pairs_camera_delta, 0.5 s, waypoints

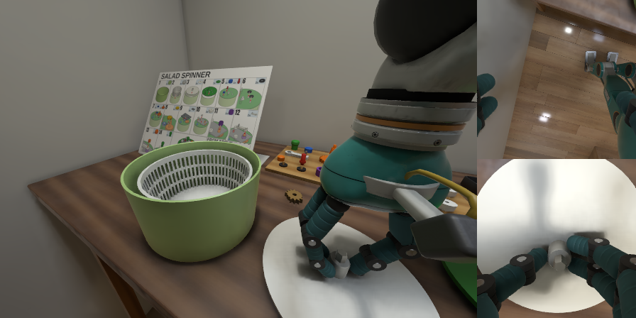R 122 118 187, -1 91 41, -98 -10 19, 17, tips 0 -17 146, 12 18 147, -12 18 147. L -376 -133 83, 0 91 42, 97 11 -23, 112, tips 0 65 146, 12 -64 147, -12 -64 147. Base. Head 14 24. Camera 215, 0 -91 -41

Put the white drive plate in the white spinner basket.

R: position x=+0 y=+0 z=+0 grip=-17 thumb thumb_x=+0 thumb_y=+15 thumb_z=-6 index index_x=+0 index_y=-12 index_z=-4 middle middle_x=+0 middle_y=-12 middle_z=-4 | L: thumb thumb_x=+0 thumb_y=+1 thumb_z=+0 index index_x=+0 index_y=+0 index_z=+0 middle middle_x=+0 middle_y=+0 middle_z=+0
